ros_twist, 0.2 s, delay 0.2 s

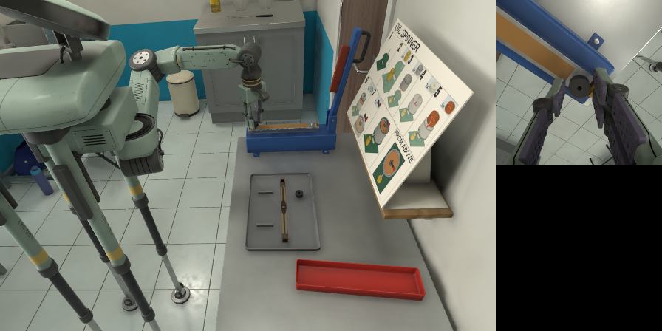R 567 281 122, 0 0 -100, -85 -53 0, 33. Base. Camera 554 -779 778, -2 77 -63, 100 -4 -8

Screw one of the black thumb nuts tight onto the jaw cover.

twist: {linear: {x: -0.002, y: -0.002, z: -0.001}, angular: {x: 0.01, y: 0.01, z: -1.61}}
gripper: {position: 0.021}
cmd_vel: {linear: {x: 0.000, y: 0.000}, angular: {z: 0.00}}
